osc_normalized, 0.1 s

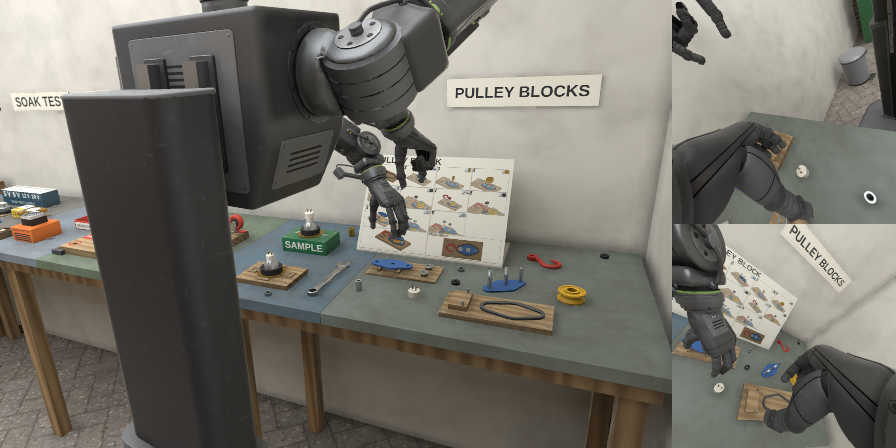R 424 -100 309, 0 0 -100, 95 -31 0, 25, tips 12 14 105, 13 65 105, 5 37 62, -8 34 55, -18 32 50. L 502 9 162, 0 2 -100, 38 93 2, 71, tips 13 2 105, 18 -81 105, 3 -81 105, -10 -81 102, -23 -79 90. Base. Camera -450 -509 543, 78 54 -32, 55 -83 -5

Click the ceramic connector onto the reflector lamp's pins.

[0.000, 0.000, 0.000, 0.000, 0.000, 0.000, 0.38, 0.000, 0.000, 0.000, 0.000, 0.000, 0.000, 0.000, 0.000, 0.000, 0.000, 0.000, 0.000, 0.000, 0.000, 0.000, 0.018, -0.073, -0.057, 0.003, 0.003, 0.250, -0.75, 0.000, 0.000, 0.000, 0.000, 0.000, 0.000, 0.000, 0.000, 0.000, 0.000, 0.000, 0.000, 0.000, 0.000, 0.000, 0.000, 0.000, 0.000]
